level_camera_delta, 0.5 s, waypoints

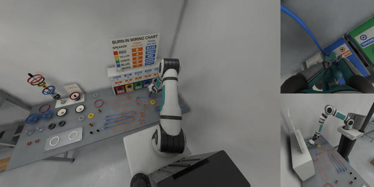R 118 875 756, -22 72 66, -20 -69 69, 23, tips 0 34 66, -12 14 90, 9 7 145, -10 9 146, 17 5 82. Base. Camera 919, 0 80 61, 100 0 0

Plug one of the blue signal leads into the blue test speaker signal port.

R500500501499499500509t500496529i518484434m505507500r495507500l479500437 B500500500
